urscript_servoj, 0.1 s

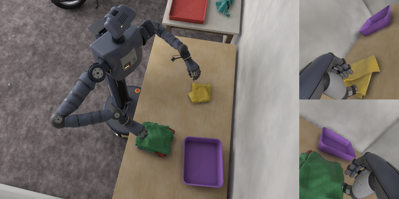R joints 49 82 -70 138 21 -48 68, 458 -252 972, 30 7 -95, 93 22 31, 20, tips 15 29 124, 21 65 126, 4 65 125, -13 64 121, -27 66 109. L joints -34 38 19 126 54 -35 -13, 415 332 876, 39 -12 -91, -87 26 -41, 26, tips 15 -26 124, 21 -67 125, 4 -67 125, -13 -67 121, -28 -70 109. Torso joints 721. Base. Camera 837 -553 2382, -32 32 -89, 74 67 -2
servoj([0.8550, 1.4239, -1.2191, 2.4104, 0.3604, -0.8294, 1.1807]) # right
rq_move(201) # right
set_thumb([0.015, 0.029, 0.124]) # right
set_index([0.021, 0.065, 0.126]) # right
set_middle([0.004, 0.065, 0.125]) # right
set_ring([-0.013, 0.064, 0.121]) # right
set_little([-0.027, 0.066, 0.109]) # right
servoj([-0.5889, 0.6639, 0.3263, 2.2004, 0.9366, -0.6122, -0.2339]) # left
rq_move(186) # left
set_thumb([0.015, -0.026, 0.124]) # left
set_index([0.021, -0.067, 0.125]) # left
set_middle([0.004, -0.067, 0.125]) # left
set_ring([-0.013, -0.067, 0.121]) # left
set_little([-0.028, -0.070, 0.109]) # left
set_torso([0.721])
set_base([0.000, 0.000, 0.0000])

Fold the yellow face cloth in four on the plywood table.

servoj([0.8557, 1.4226, -1.2190, 2.4096, 0.3615, -0.8299, 1.1799]) # right
rq_move(202) # right
set_index([0.021, 0.064, 0.126]) # right
set_ring([-0.013, 0.064, 0.122]) # right
set_little([-0.027, 0.067, 0.109]) # right
servoj([-0.5102, 0.5064, 0.2774, 2.2800, 0.6324, -0.7625, -0.0477]) # left
set_base([0.000, 0.000, 0.0002])
